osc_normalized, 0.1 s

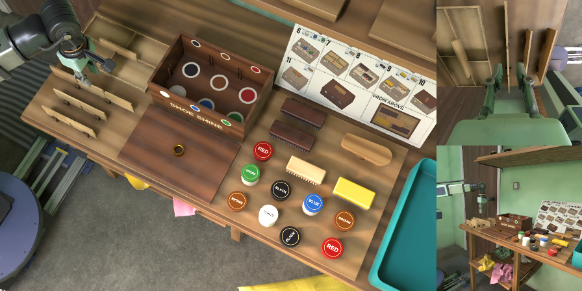R 393 472 141, 0 0 -100, 2 -100 0, 26. Base. Camera 986 93 1236, -19 31 -93, 88 47 -2

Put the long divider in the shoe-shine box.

[-0.003, 0.007, 0.002, 0.000, 0.000, 0.000, 0.45, 0.000, 0.000, 0.000]
